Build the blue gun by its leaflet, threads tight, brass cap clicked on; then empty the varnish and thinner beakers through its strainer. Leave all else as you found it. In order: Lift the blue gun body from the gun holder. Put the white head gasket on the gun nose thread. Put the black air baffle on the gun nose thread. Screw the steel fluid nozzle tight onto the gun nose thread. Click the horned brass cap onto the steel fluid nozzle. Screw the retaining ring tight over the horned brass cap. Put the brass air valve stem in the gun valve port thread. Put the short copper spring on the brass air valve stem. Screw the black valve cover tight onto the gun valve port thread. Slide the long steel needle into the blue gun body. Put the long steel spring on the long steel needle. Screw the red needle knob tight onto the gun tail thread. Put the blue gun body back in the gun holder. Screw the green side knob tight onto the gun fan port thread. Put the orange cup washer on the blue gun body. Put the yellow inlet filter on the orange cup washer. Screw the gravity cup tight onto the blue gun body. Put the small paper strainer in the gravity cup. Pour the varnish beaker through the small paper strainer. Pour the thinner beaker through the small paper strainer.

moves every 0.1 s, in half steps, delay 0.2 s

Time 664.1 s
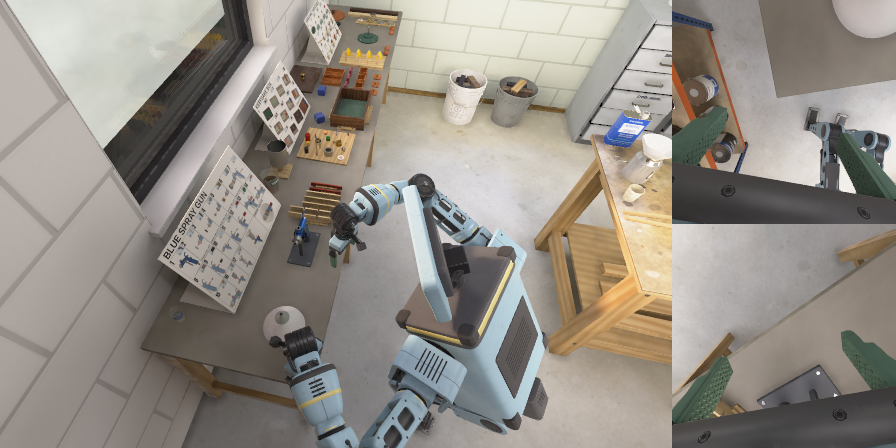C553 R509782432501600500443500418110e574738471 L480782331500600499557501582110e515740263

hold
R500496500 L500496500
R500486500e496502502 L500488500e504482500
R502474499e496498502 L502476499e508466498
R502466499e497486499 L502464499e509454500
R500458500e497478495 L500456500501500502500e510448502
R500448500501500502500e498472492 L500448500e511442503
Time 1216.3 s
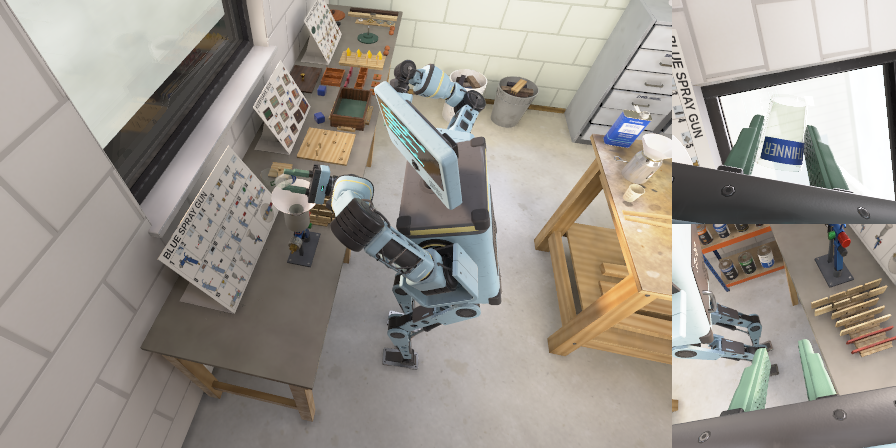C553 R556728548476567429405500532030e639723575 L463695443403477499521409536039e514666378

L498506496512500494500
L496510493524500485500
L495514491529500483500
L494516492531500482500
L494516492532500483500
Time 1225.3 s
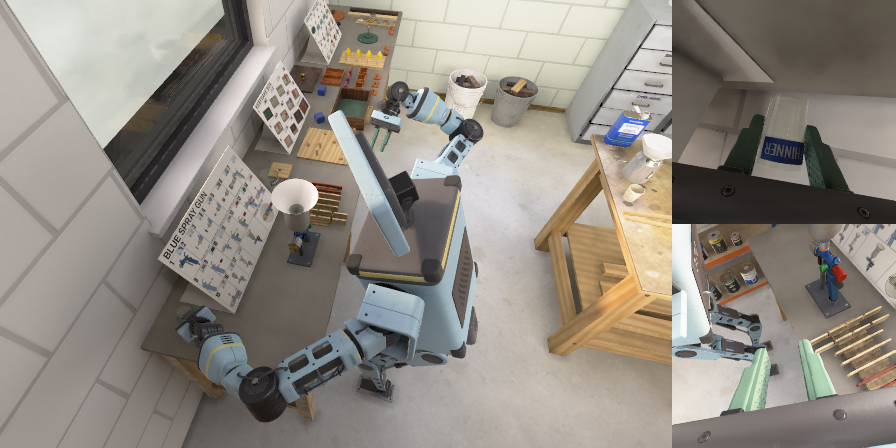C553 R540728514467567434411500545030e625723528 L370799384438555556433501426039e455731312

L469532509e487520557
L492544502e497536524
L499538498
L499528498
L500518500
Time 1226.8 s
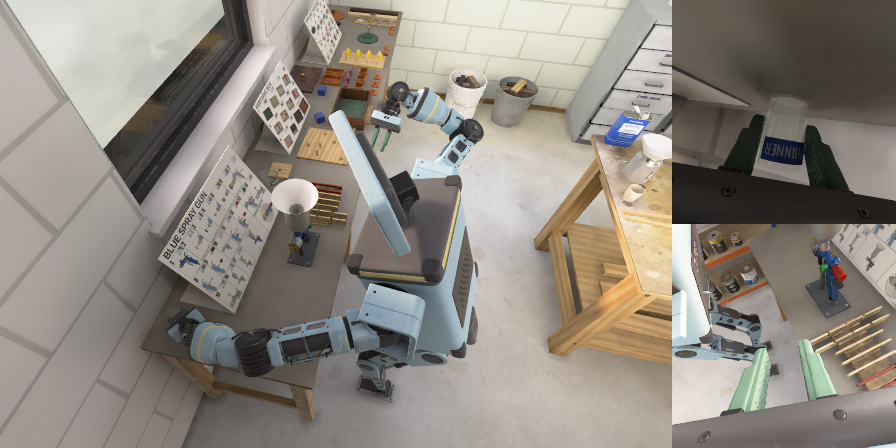C553 R540728514466567434411500545030e625723528 L360814387438554556433500426039e451738329

hold
hold
hold
L510496493
L525488478499500498500
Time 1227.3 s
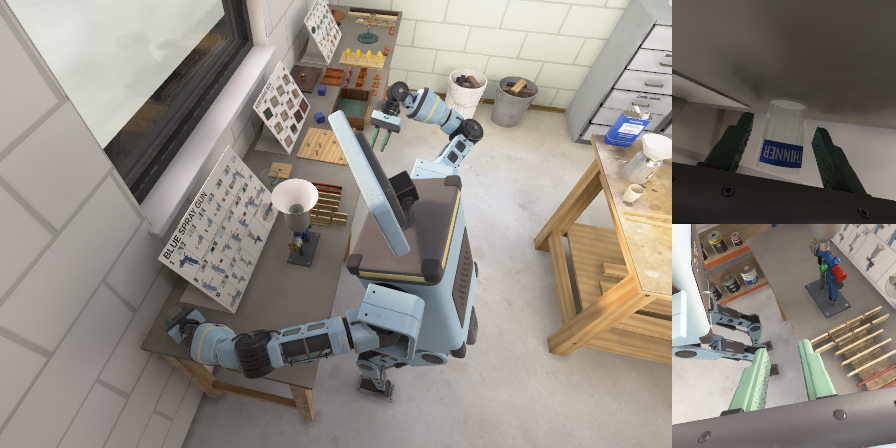C553 R540728514466567434411500545030e625723528 L360814387438554556433500426059e451738328

L536482465
L541476463
L550474463
L561464466
L568458471
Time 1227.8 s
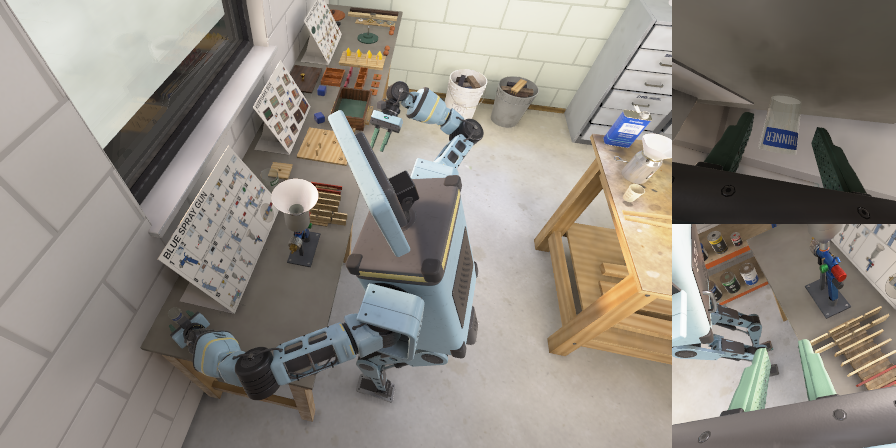C553 R540728514466567433411500545030e625723528 L370808379437555556433500425059e457738308

L568456476
L558462486
L541474492
L526486498
hold
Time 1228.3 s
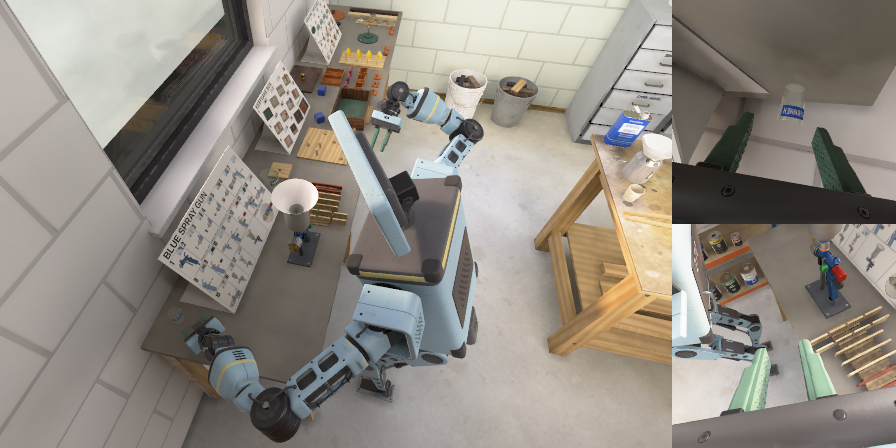C553 R540728514466567434411500545030e625723528 L385798373437554556433499425059e469738290

hold
hold
hold
hold
hold
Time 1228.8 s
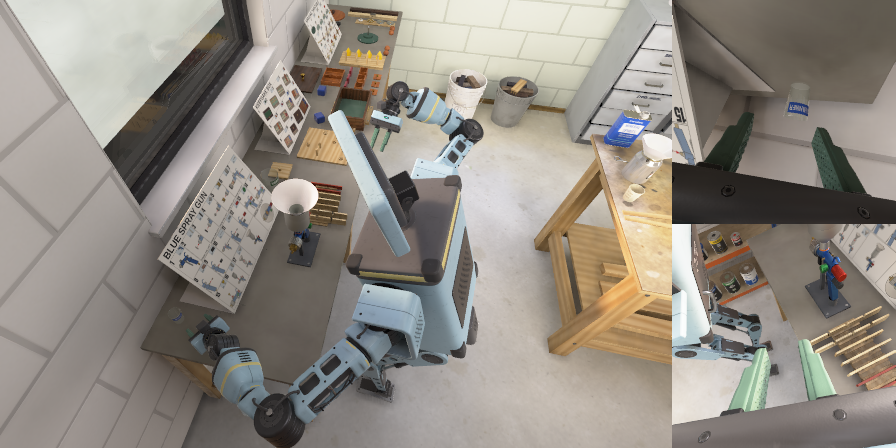C553 R540728514466567434411500545030e625723528 L387797373437554556433500426059e470738289

hold
hold
hold
hold
hold
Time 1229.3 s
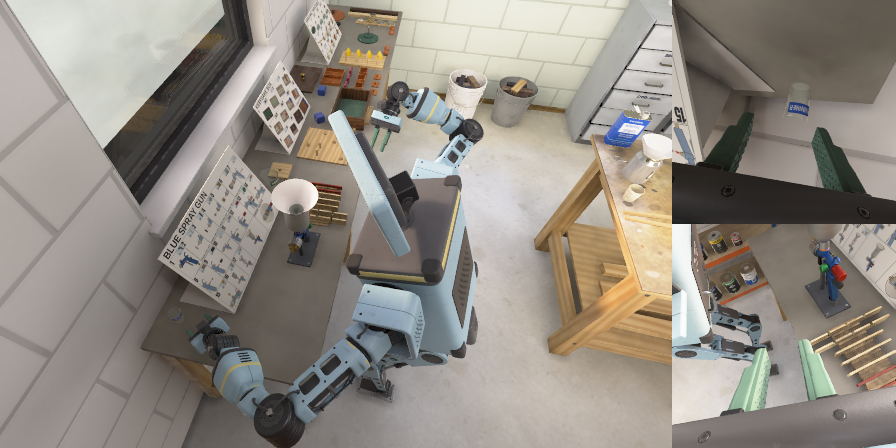C553 R540728514466567434411500545030e625723528 L387797373437554556433500426059e469738289

hold
hold
hold
hold
hold
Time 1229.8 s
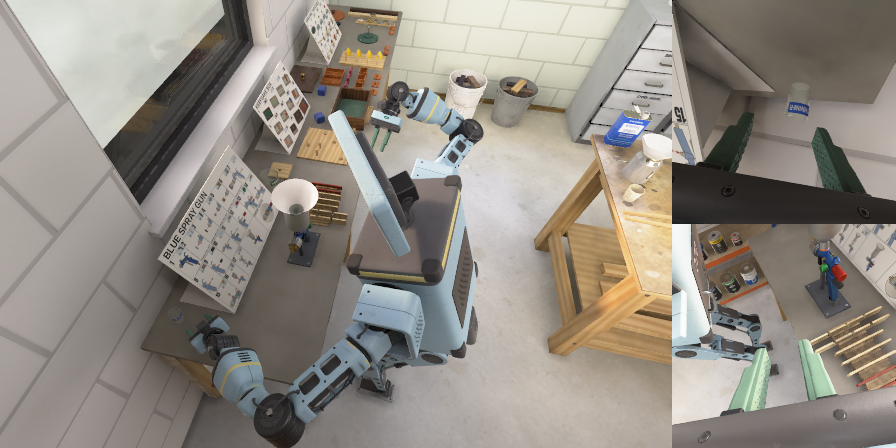C553 R540728514466567434411500545030e625723528 L387797373437554556433500426059e469738289

done
